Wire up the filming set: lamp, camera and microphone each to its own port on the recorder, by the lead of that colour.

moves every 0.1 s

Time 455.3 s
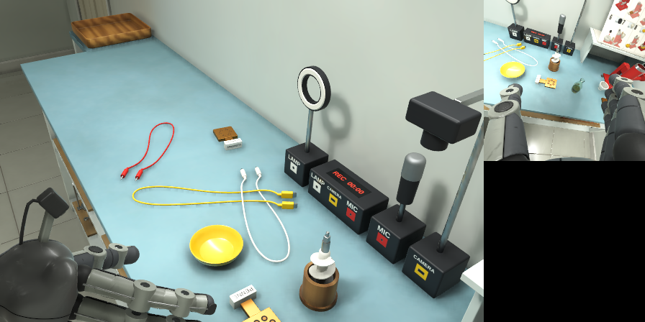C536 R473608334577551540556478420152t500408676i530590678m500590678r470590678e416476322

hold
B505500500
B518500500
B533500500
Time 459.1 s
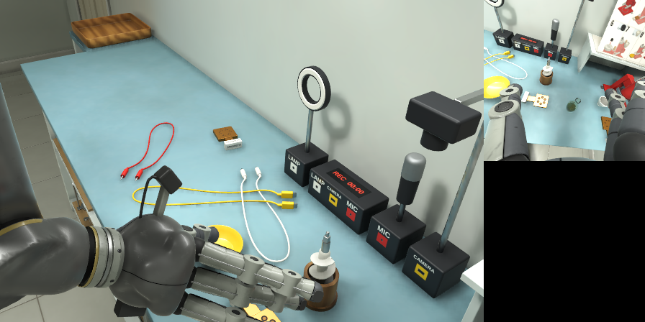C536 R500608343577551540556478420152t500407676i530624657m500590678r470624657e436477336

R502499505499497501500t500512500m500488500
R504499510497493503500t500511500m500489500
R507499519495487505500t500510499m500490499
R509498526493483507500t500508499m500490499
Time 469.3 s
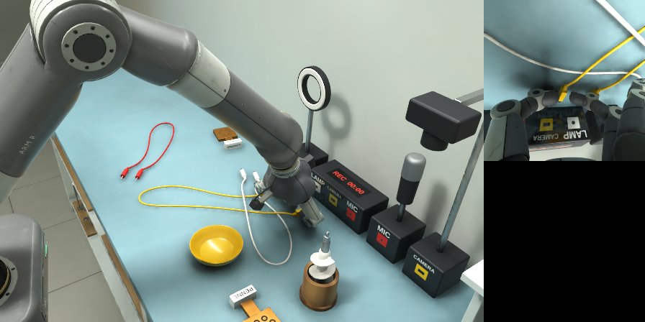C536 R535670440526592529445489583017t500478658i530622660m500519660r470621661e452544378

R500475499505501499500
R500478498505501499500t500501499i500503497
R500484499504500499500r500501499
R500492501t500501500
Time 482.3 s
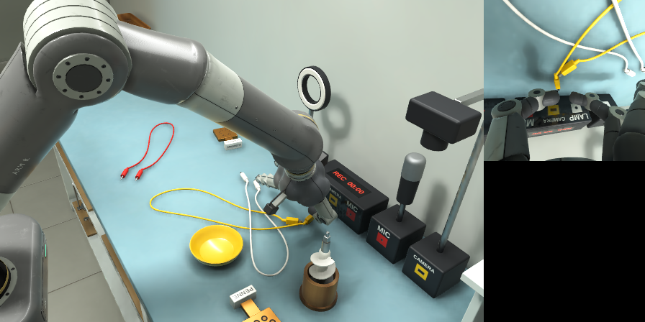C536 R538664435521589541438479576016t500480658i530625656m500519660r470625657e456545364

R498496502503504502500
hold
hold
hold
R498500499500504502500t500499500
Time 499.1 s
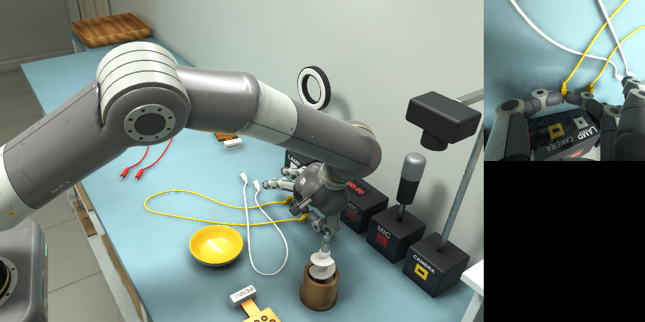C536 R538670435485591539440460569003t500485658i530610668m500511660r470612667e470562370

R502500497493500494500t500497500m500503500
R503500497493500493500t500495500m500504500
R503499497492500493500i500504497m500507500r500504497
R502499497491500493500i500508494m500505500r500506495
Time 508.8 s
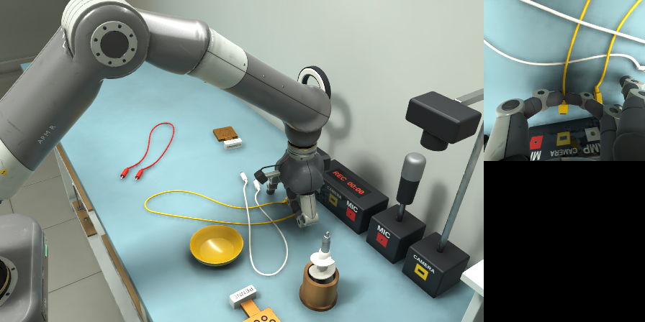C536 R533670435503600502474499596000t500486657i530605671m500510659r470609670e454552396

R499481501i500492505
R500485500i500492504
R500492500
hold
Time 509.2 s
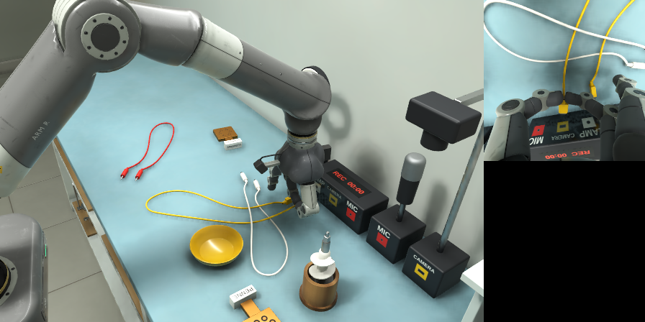C536 R533664435503600502474499596000t500486657i530596676m500510659r470608670e452550396

hold
hold
R502499497500498501500
R505497494501495503500
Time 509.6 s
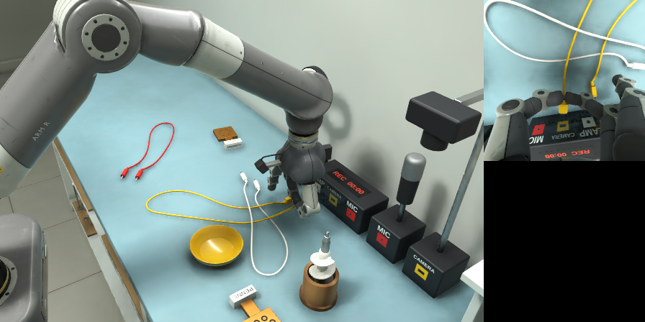C536 R534664434502600502472499596000t500486657i530596676m500510659r470608670e452550395

R510495489502491506500
R514493484502486508500
R517492480503483509500
R519491478503482510500
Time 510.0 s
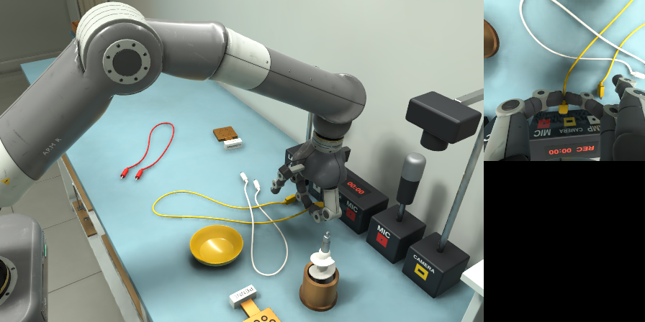C536 R539660427490599505452491587000t500486657i530596676m500510659r470608670e460555390

R521493476502481508500
R524497475502481504500
R526501474501481499500
R528504472501482494500
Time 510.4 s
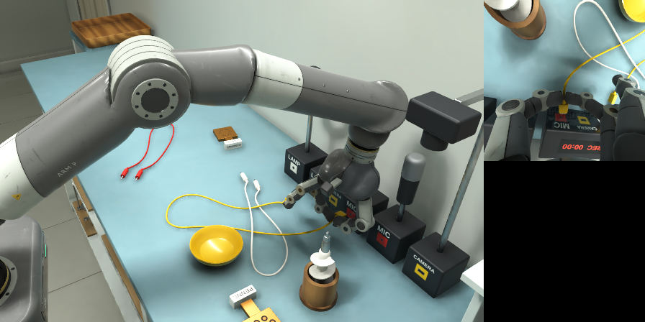C536 R550660416485599503429487569000t500486657i530596676m500510659r470608670e469565384

R527506472504486491500
R525508470506491489500
R521510470510497487500
R517511472513502486500
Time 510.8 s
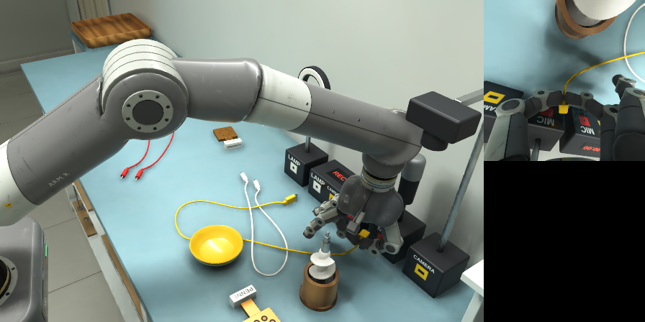C536 R561664403501599513420493560000t500486657i530596676m500510659r470608670e470563374

R515510472514506486500
R514510473513508488500
R513508475510510491500
R512505476506512494500
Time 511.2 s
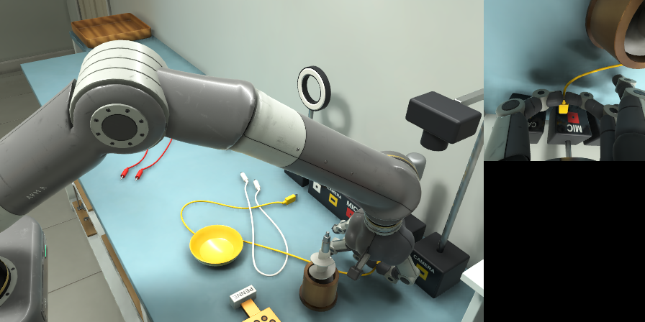C536 R567668392519594527428495569000t500486657i530596676m500510659r470608670e467558359

R512502477503513498500
R512501477500513500500
R511501480499512501500
R509500485499510501500
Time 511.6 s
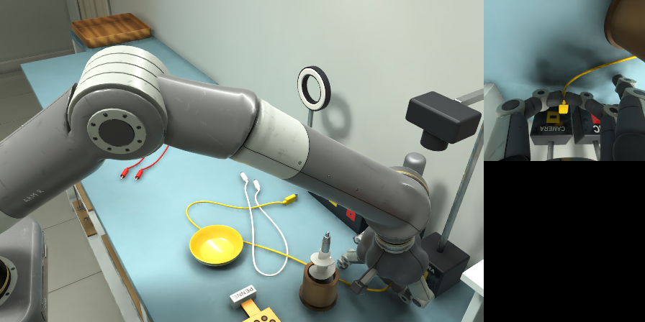C536 R572668383523594524442494581000t500486657i530596676m500510659r470608670e468559357

R508499490499507500500
R506500495499504500500e502503506
R504500499e502503505
Re501501503
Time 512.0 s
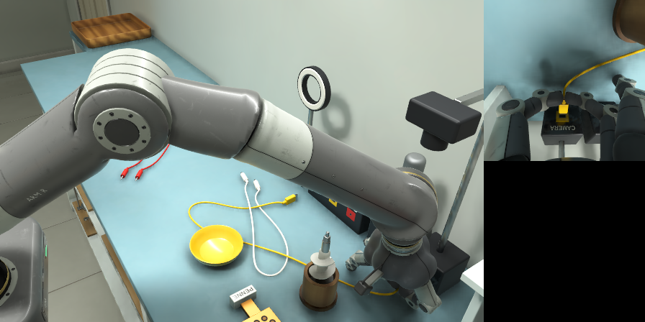C536 R575668381525594522446495584000t500486657i530596676m500510659r470608670e469560359

R501500500
hold
hold
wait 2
R501499500499499500500
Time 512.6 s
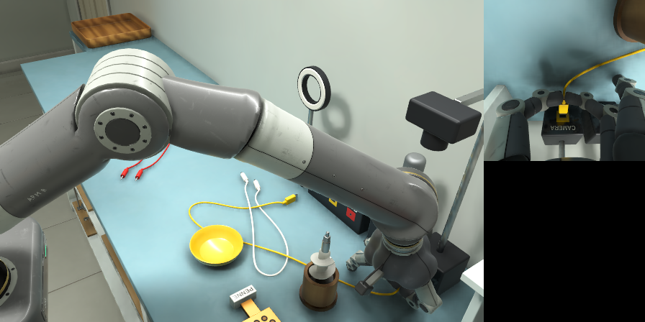C536 R575668381525594522446495584000t500486657i530596676m500510659r470608670e469560359

R502497500498498501500
R502497500497497501500
R503497500497497501500
R502499500
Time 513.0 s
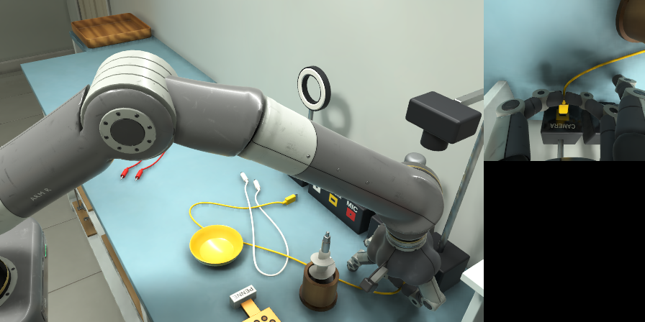C536 R576667381522596519443497582000t500486657i530596676m500510659r470608670e470561360

R502500501
R502501502
R502501502
R502502502
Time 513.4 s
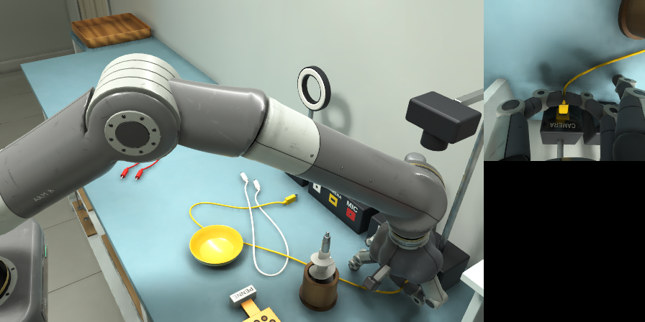C536 R577668381522596519443497582000t500486657i530596676m500510659r470608670e471562361

R502501501
R502501501
R502501501
R503500502
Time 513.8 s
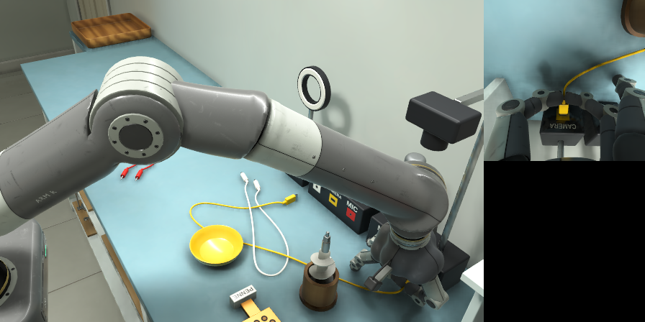C536 R577668382522596519443497582000t500486657i530596676m500510659r470608670e471563361

R503500502
hold
hold
hold
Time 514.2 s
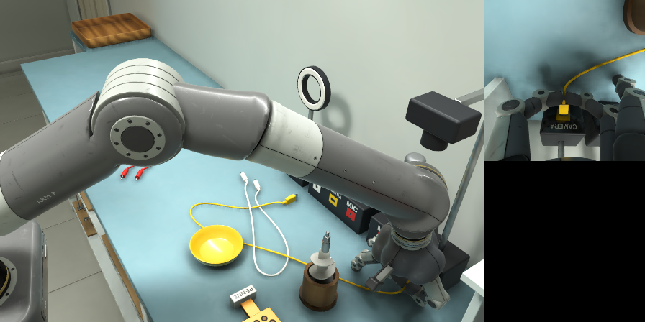C536 R578668382522596519443497582000t500486657i530596676m500510659r470608670e472564361

R501498503500501499500t500511494m500483490
R501497505500502499500t500513493m500480487
R502497506501500499500m500479487
R503499506501498499500i500499500
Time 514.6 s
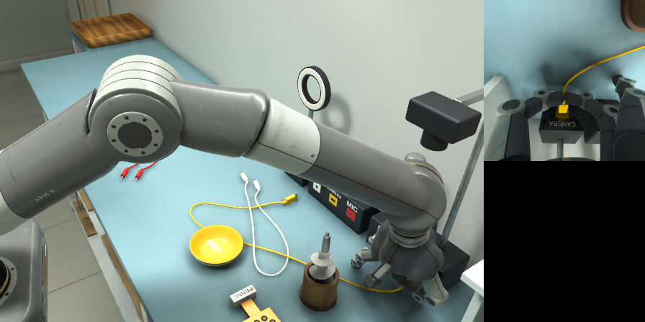C536 R578668382524595519443497582000t500487656i530595676m500509658r470608670e471563362

R504500505501497499500
R505499506501497499500
R505499506500497499500
R505499506
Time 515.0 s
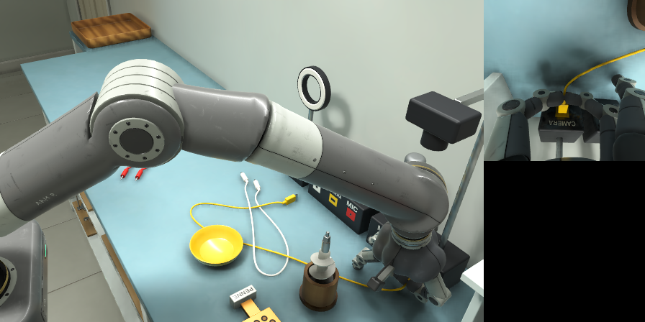C536 R579668383524595521441498580000t500487656i530594676m500510658r470608670e472564361

R505499506500498500500
hold
hold
hold
R501499503
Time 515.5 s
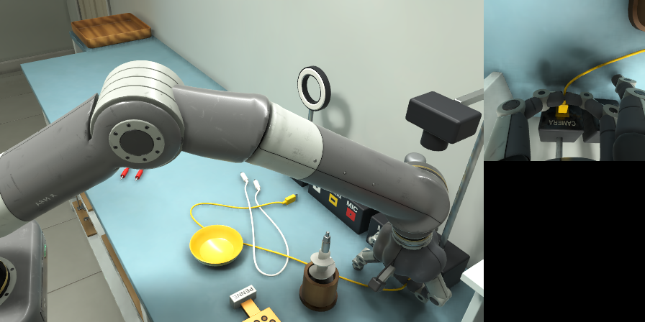C536 R579668383524595521440497580000t500487656i530594676m500510658r470608670e472564360

R499500500m500480488
R499500500t500507496i500508496m500486492r500504497
R499500500t500498499i500517491m500499498r500511491
R498500500t500492501i500523487m500508501
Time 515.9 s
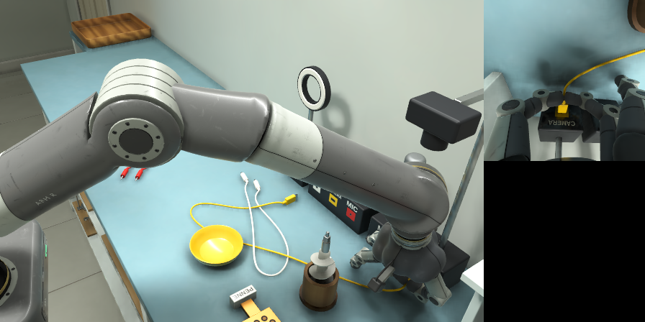C536 R579668383524595521440497580000t500486656i530602672m500510659r470612667e472563360

R498500499t500492502i500517489m500510502r500511491
R499499499501500499500t500493502i500513490m500510502r500509493
R499498498501500498500t500497501i500505496m500503501
R498497498501500497500t500499500
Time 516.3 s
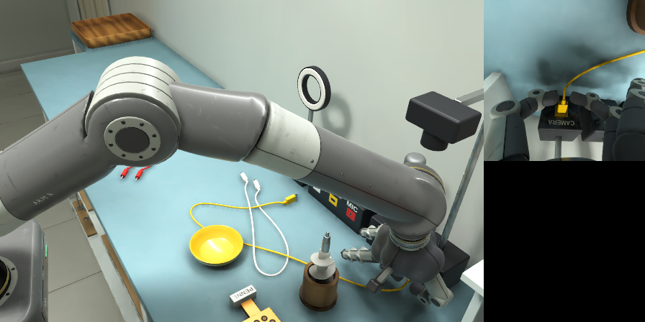C536 R578667382525594522439498579018t500479658i530621660m500520660r470625657e471562359

R497495499502500497500t500501500i500504496
R496488498503500495500i500503497
R495482496504500493500
R494473494505500493500
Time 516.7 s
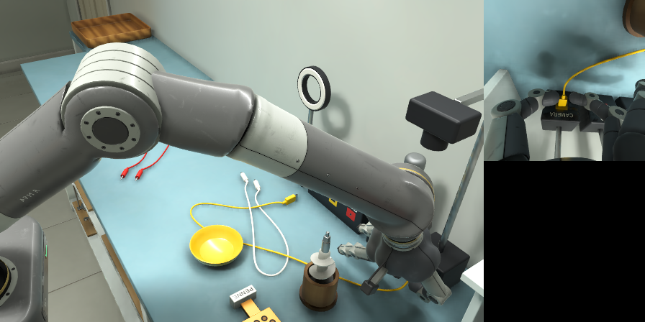C536 R577662381532591526439499580016t500479658i530624657m500519660r470625657e466556355

R493466495505500494500
R491462499504500495500
R489462505503500496500
R485469514
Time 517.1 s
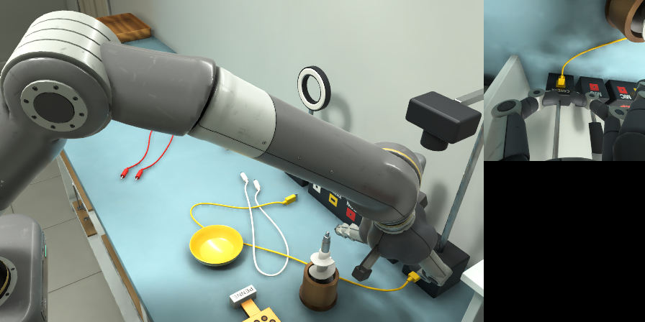C536 R573647381540586531440499580016t500479658i530625657m500519660r470625657e456546351

R481477524502500501500
R478488534502499502500
R476497540501499503500
R474503543501500504500
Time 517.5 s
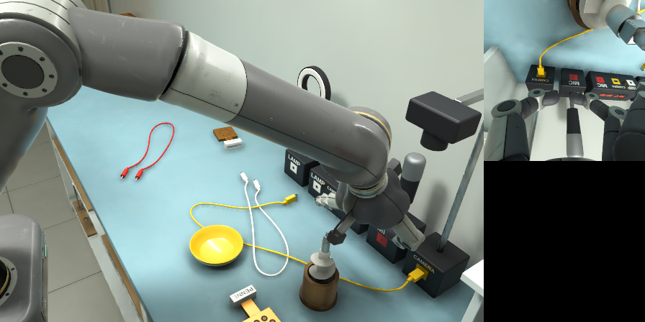C536 R564640395538586533439496579016t500479658i530625657m500519660r470625657e449540356

R473505544501500504500e491492521
R474507543501500503500
R474509542501500503500
R474511541501499504500
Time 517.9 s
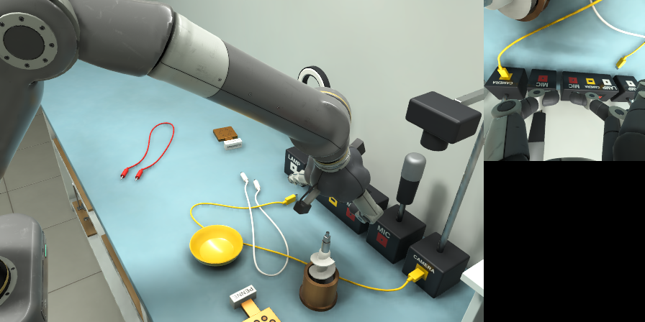C536 R552644414534588534440492579016t500479658i530625657m500519660r470625657e445537364

R474513541501499504500
R475515542501499503500
R475516542501500503500
R475518540501500503500
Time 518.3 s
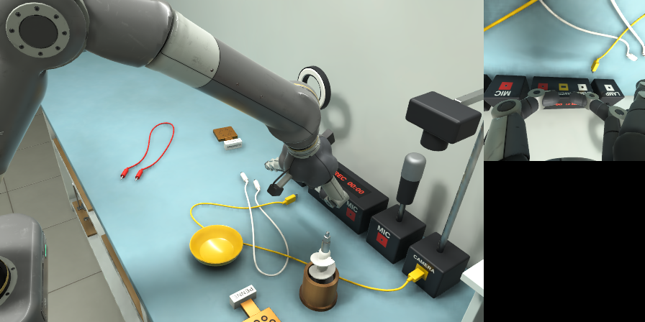C536 R541650432529589536440488579016t500479658i530625657m500519660r470625657e445537371

R476520538501500503500
R479520533501500503500
R483518527
R489513519501499501500
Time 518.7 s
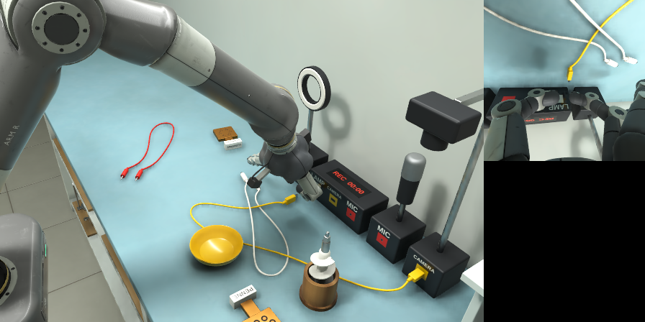C536 R532659447526589536440485579016t500479658i530625657m500519660r470625657e446539379

R493507512
R497503505
hold
hold
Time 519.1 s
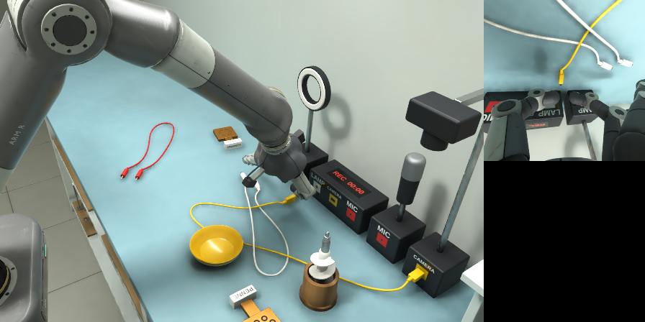C536 R530661451525589537440484578016t500479658i530625657m500519660r470625657e447540380

hold
hold
R500506500
R500512500
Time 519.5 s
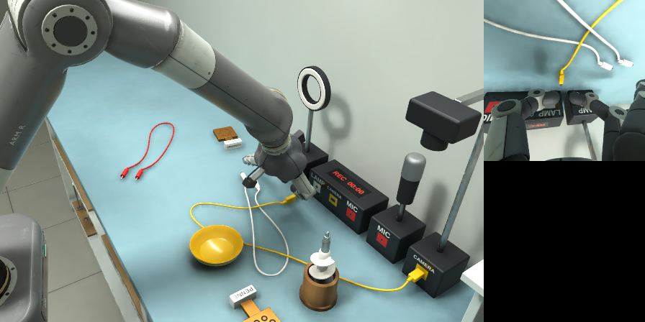C536 R530662451525589537440484578016t500479658i530625657m500519660r470625657e447541380

R501516500499500501500
R501516499
R501512500
R500507500
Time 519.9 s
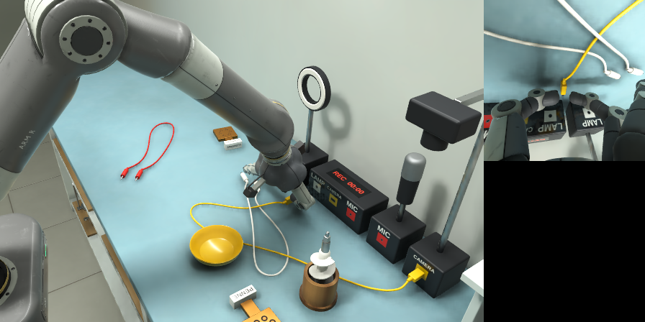C536 R530668450524590537440484578016t500479658i530625657m500519660r470625657e451544381

R500505500
R499505501
R498503503
R496500504
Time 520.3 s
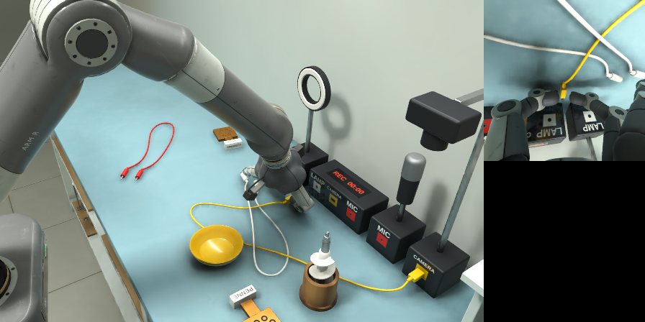C536 R530670451524590537440484578016t500479658i530625657m500519660r470625657e452544382

R496498504
R498498503
R498498503
R498498503
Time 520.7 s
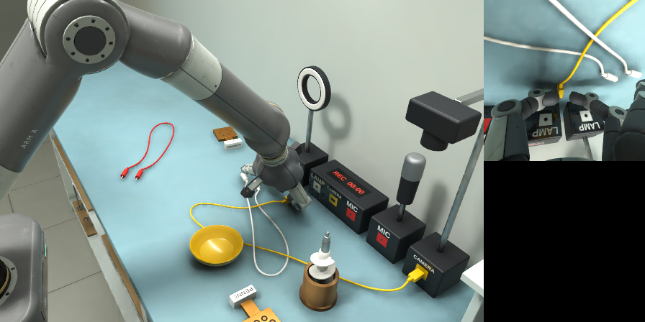C536 R529669453524590537440484578016t500479658i530625657m500519660r470625657e451544382

R498498503
R498499503
R498499503
R498498503e496498505
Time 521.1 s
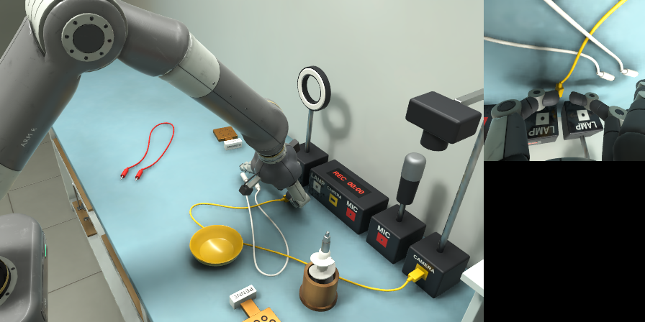C536 R528669454524590537440484578016t500479658i530625657m500519660r470625657e450543383

R497498503
R497499504
R498500503
R498501503
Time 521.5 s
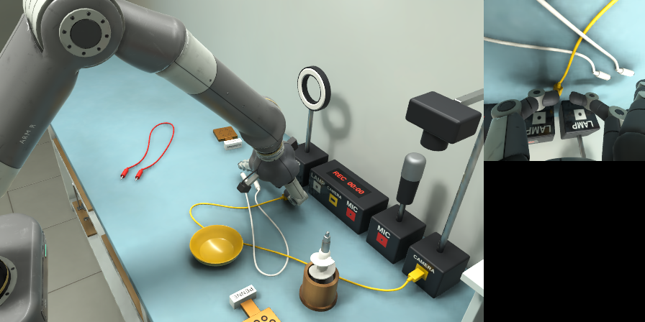C536 R527668455524590537440484578016t500479658i530625657m500519660r470625657e449543385

R498502503
R498502503
R498503503
R498504502
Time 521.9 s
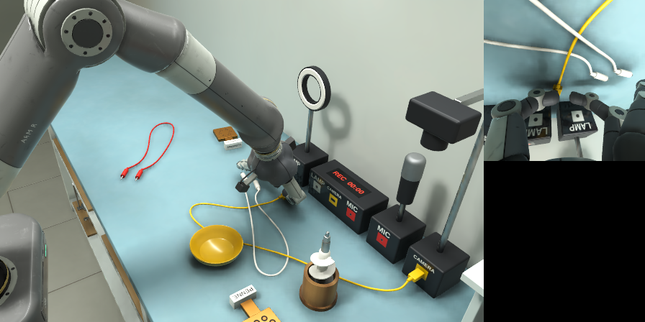C536 R526669457524590537440484578016t500480658i530625657m500519660r470625657e449543386

hold
hold
hold
R499500494495502501500
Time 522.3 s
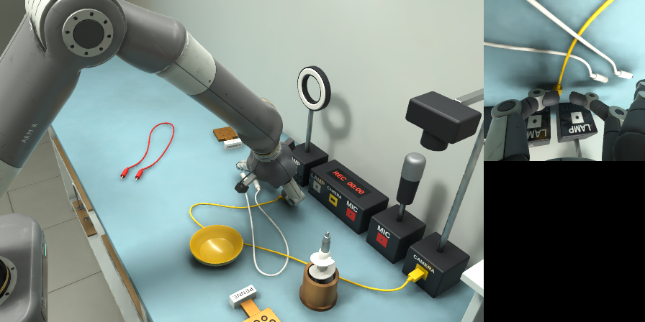C536 R526670457524590537440484578016t500480658i530625657m500519660r470625657e449544386

R498500489490505503500
R494501492486505508500t500502499i500498502m500496498r500499501
R494503494483503512500t500504498i500493506m500492496r500495505
R497507497484502513500t500502500i500501500m500497500r500500499
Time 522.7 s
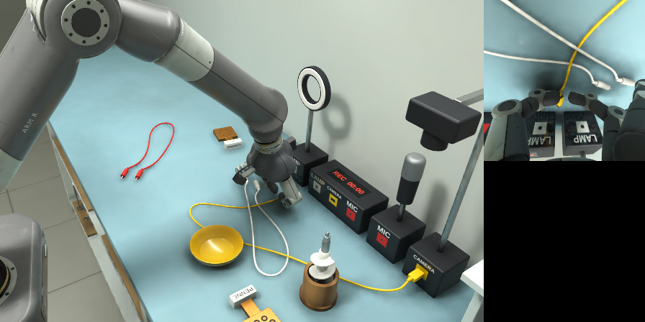C536 R523671453516597518445493584011t500481657i530623659m500515658r470623658e446545397

R499511500487502512500i500501499m500500501r500501499
R501509501491502509500t500502500i500498501m500497499r500498502
R501507501495501506500t500504499i500492506m500491495r500492506
Rt500507497m500488494r500493506
